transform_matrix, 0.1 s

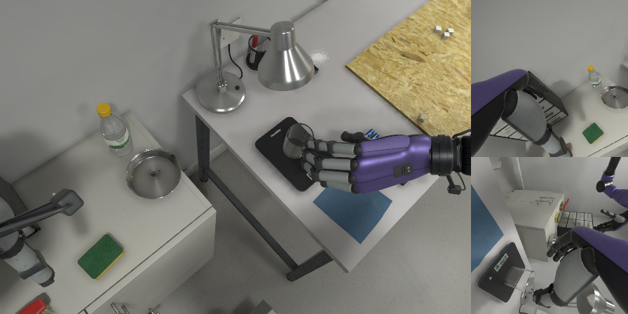R 536 -548 923, 81 -8 -58, 10 100 0, 109, tips 26 14 218, 37 150 220, 7 149 220, -22 151 213, -48 154 191. L 736 98 1195, 0 0 -100, -100 0 0, 168, tips 26 19 216, 37 -182 218, 7 -183 219, -22 -184 212, -49 -181 180. Camera 424 -39 1750, 28 -33 -90, -66 -75 7
right matrix: -0.576 0.098 0.812 0.536 0.057 0.995 -0.080 -0.548 -0.816 0.000 -0.579 0.923; gripper: 0.109; thumb: 0.026 0.014 0.218; index: 0.037 0.150 0.220; middle: 0.007 0.149 0.220; ring: -0.022 0.151 0.213; little: -0.048 0.154 0.191
left matrix: 0.000 -1.000 0.000 0.736 -1.000 0.000 0.002 0.098 -0.002 0.000 -1.000 1.195; gripper: 0.168; thumb: 0.026 0.019 0.216; index: 0.037 -0.182 0.218; middle: 0.007 -0.183 0.219; ring: -0.022 -0.184 0.212; little: -0.049 -0.181 0.180

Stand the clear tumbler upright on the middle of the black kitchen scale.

right matrix: -0.577 0.099 0.811 0.536 0.058 0.995 -0.080 -0.548 -0.815 0.001 -0.580 0.922; thumb: 0.026 0.015 0.218
left matrix: 0.000 -1.000 0.001 0.736 -1.000 0.000 0.001 0.097 -0.001 -0.001 -1.000 1.194; thumb: 0.026 0.018 0.216
